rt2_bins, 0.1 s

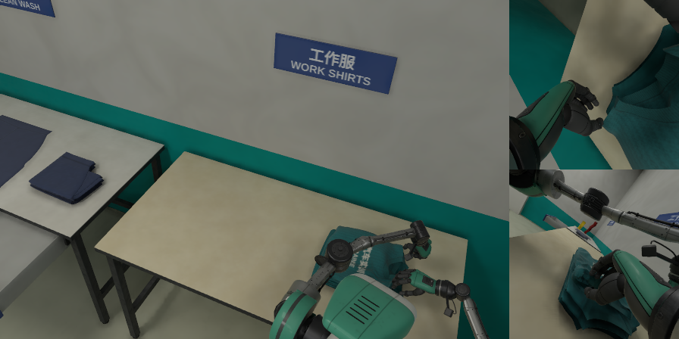R 509 -15 912, -11 59 -80, -11 79 60, 26, tips 15 27 125, 21 67 125, 4 67 125, -12 67 121, -28 70 109. L 722 21 904, 36 54 -76, -25 84 48, 25, tips 15 -27 124, 21 -67 125, 4 -67 125, -12 -67 122, -27 -69 109. Base. Camera -628 -118 2336, 63 43 -65, 58 -81 2

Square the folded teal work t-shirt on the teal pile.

0 128 124 130 123 127 128 187 128 128 128 128 128 128 128 128 128 128 128 128 128 128 128 127 125 130 122 126 128 186 128 128 128 128 128 128 128 128 128 128 128 128 128 128 128 128 128 128
